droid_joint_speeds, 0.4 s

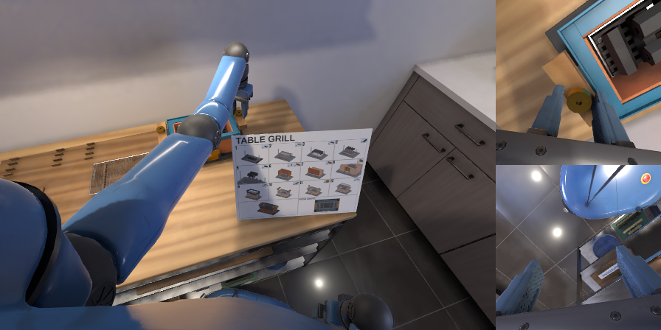R joints -1 -44 143 0 -99 1, 175 -214 839, 0 0 -100, 0 100 0, 94. L joints -1 65 37 0 -101 -12, 744 208 1020, 1 0 -100, 21 98 0, 38. Torso joints 673. Base. Camera 102 17 1589, 57 14 -81, 24 -97 0

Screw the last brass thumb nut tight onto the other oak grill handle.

[0.00, 0.00, 0.00, 0.00, 0.00, 0.00, 0.00, 0.00, 0.02, -0.06, 0.00, 0.02, 1.96, 0.60, 0.000, 0.000, 0.000, 0.000]
